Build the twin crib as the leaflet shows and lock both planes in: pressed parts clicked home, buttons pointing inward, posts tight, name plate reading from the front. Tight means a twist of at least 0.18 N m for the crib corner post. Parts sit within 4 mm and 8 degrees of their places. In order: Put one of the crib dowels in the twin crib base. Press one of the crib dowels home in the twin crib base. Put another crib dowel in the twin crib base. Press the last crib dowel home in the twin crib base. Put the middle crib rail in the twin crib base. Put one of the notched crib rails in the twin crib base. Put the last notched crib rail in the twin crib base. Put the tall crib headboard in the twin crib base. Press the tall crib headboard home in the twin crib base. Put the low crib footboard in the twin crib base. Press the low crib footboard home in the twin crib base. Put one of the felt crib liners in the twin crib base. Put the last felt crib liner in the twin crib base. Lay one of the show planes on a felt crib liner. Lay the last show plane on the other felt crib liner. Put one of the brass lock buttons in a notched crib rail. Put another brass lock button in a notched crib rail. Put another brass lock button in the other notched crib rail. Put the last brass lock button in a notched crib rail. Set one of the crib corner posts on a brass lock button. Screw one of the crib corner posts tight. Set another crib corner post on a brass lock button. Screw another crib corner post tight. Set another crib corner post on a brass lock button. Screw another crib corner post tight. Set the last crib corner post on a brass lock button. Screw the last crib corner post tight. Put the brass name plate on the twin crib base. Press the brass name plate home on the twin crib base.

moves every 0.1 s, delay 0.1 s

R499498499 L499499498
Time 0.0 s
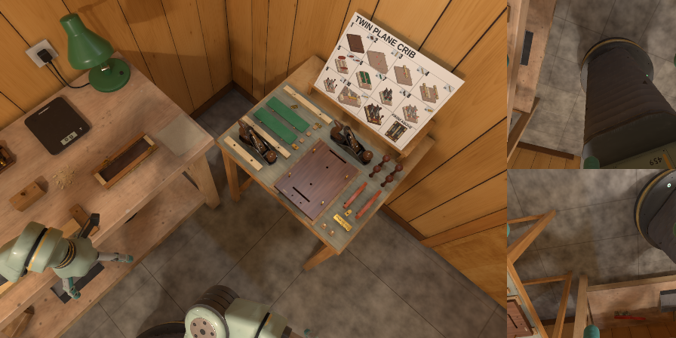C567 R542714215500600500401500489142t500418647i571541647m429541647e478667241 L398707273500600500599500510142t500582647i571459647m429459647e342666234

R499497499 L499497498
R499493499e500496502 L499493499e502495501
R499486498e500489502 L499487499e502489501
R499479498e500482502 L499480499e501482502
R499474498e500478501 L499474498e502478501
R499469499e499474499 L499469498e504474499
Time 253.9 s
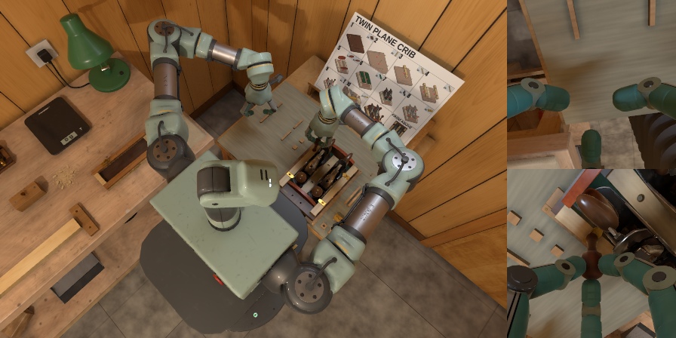C567 R555754384500600501448501414014t500486647i514508647m486508648e586681322 L502749412500600500591500459040t500528633i524486632m476486633e434675421

R500502497500564500500t500502500
R500502497500564500500i495499498m504497498
R500502497500564500500
R500503498499563500500i495498498
R500503498500563500500i495498498
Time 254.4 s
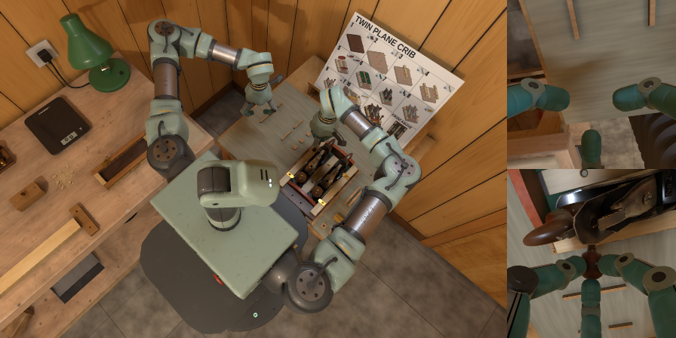C567 R556754384500600500400500506014t500486647i513508647m486507647e587687321 L502749412500600500591500459040t500528633i524486632m476486633e434675421

R500503498500563500500m505497497
R500502498500563500500i494498497
R500502498500560500500
R500502498500542500500
R500502498500521500500t500502499i493498497m505497498
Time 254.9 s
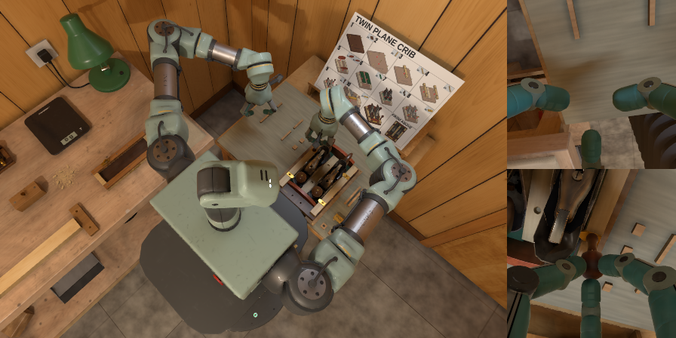C567 R556754384500600500448500586013t500486647i514508647m487507647e586693320 L502749412500600500591500459040t500528633i524486632m476486633e434675421

R500502498
Ri493497497
hold
Ri492497497m506497498
R500498498
R500495498500497500500
R500495498500479500500
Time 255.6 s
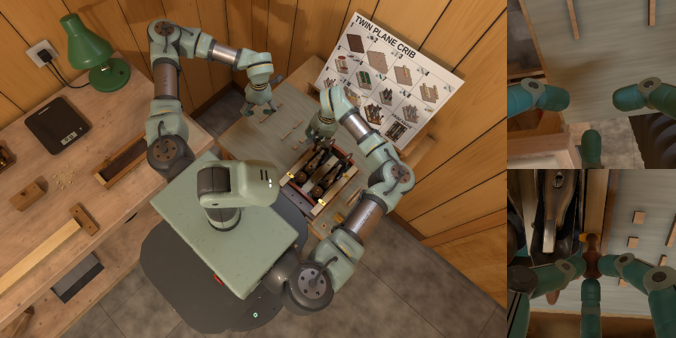C567 R556754384500600500464500593013t500486647i513508647m487507647e586694320 L502749412500600500591500459040t500528633i524486632m476486633e434675421

R500497498500458500500i494497497
R500498498500444500500t500499500m504499498
R500498497500439500500i497497498m503500499
R500499497500439500500i498496498e500490501
R500499498500438500500m501502500
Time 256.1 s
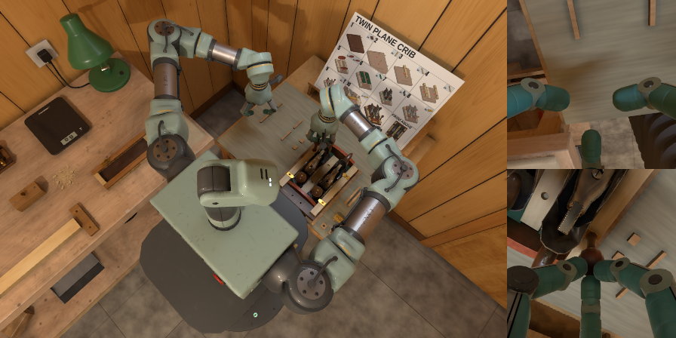C567 R555753384501600500416500555005t500487646i507506645m491504645e587689321 L502749412500600500591500459040t500528633i524486632m476486633e434675421

R500499498500438500500i504501502m500502500
R500499498500438500500i505502502m500503500
R499499498500438500500i505503502m499503500
R499499498500438500500m498503501
R500499499500438500500i501501501m498502501
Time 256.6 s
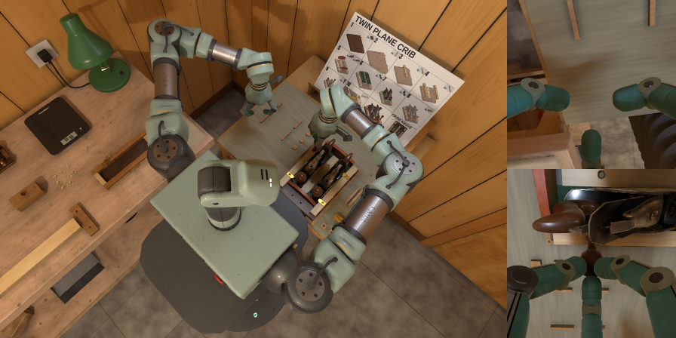C567 R556753384501600500408501461008t500486646i511506646m491506645e587683321 L502749412500600500591500459040t500528633i524486632m476486633e434675421

R500498499500439500500m498500501
R500498499500439500500m498499501
R500498498500438500500
R500498498500438500500
R500499498500438500500
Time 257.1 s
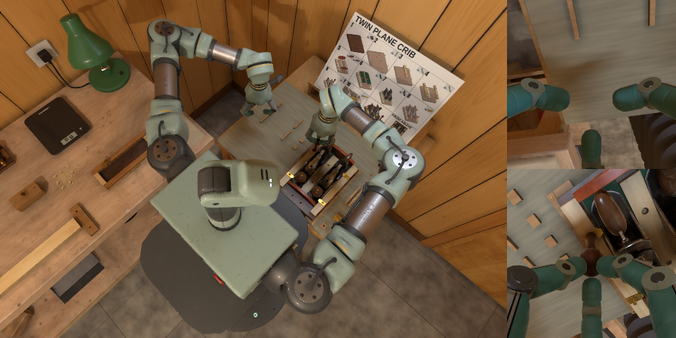C567 R556753384501600500481500402011t500486646i512507647m488507646e586678322 L502749412500600500591500459040t500528633i524486632m476486633e434675421

R500499499500438500500
R500498499500438501500
R500498498500439501500
R500498498500439500500
R500499498500438500500
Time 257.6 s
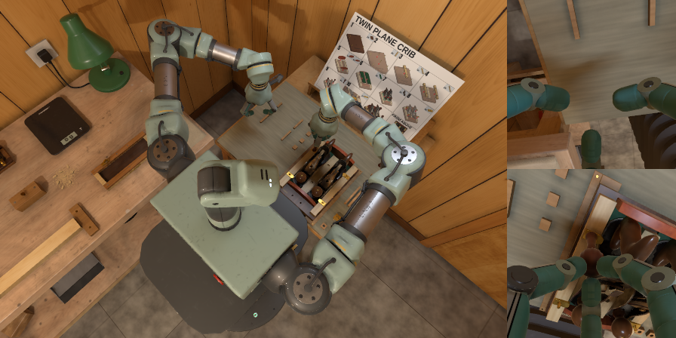C567 R556753384500600500571500430012t500486646i512507647m488507647e585673323 L502749412500600500591500459040t500528633i524486632m476486633e434675421

R499499498500438500500e497500503
R500499499500438500500
R500499498500438500500
R501499498500438500500
R500498498500438501500
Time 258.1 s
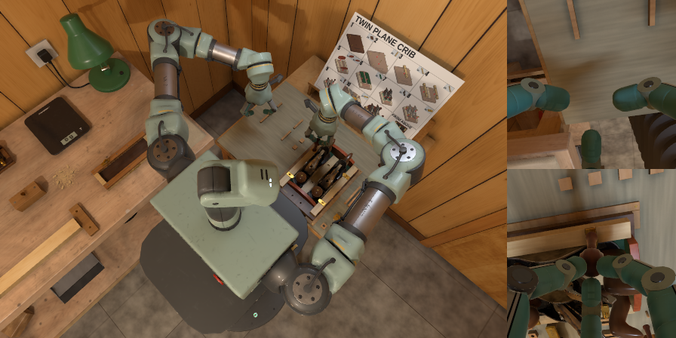C567 R556753384501600500598499521012t500486646i512507647m488507647e584671323 L502749412500600500591500459040t500528633i524486632m476486633e434675421

R500498499500438500500
R500498498500438500500
R500499499500438500500
R500500498500442500500
R500503498500460500500
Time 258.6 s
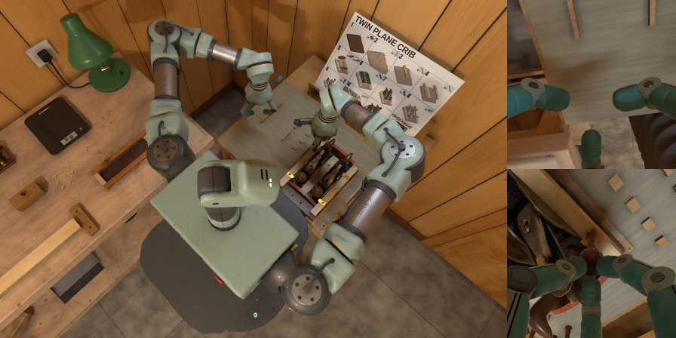C567 R556753384501600500537500593012t500486646i512507647m488507647e583669324 L502749412500600500591500459040t500528633i524486632m476486633e434675421

R500506498500485500500
R499506498500517500500
R500505498500543500500
R500504498500558500500i501501501
R501504498500562500500i501501501
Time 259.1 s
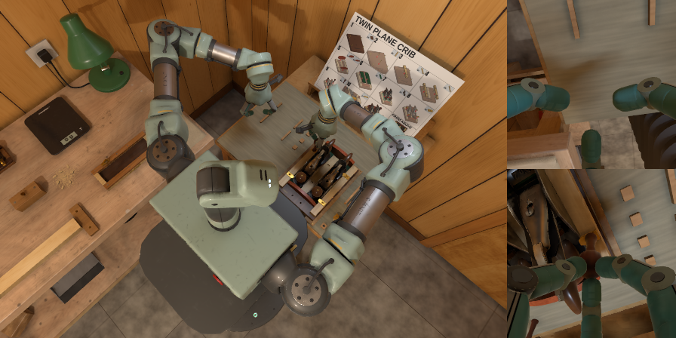C567 R555754384501600500525499597011t500486646i511506646m488507647e583669324 L502749412500600500591500459040t500528633i524486632m476486633e434675421

R500504498500563500500t500499501i501501501
R500504497500563500500
R500503497500564500500
R500503498500563500500i501501501
R500504498500563500500e502513499
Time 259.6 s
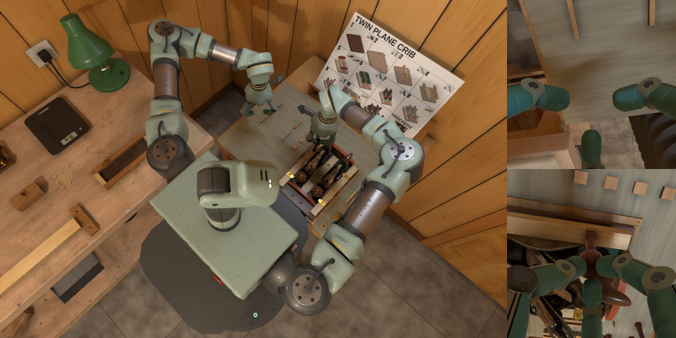C567 R556754384501600500594499534012t500486646i512507646m488508647e584671323 L502749412500600500591500459040t500528633i524486632m476486633e434675421

R500504498500563500500i501501501m500498500e502514499
R500503498500564500500e502514499
R500503498500564500500
R500503498500563500500i500501500
R500503498500563500500m500497500
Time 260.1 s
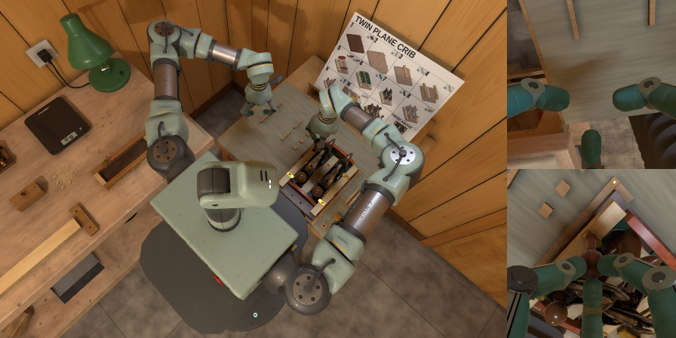C567 R556754384500600500580500440013t500486646i513507647m488508647e585675323 L502749412500600500591500459040t500528633i524486632m476486633e434675421

R500503498500563500500i499500500
R500503498500564500500
R500503498500564500500
R500503498500563500500i498499499m500497500
R501503498500563500500i497500499
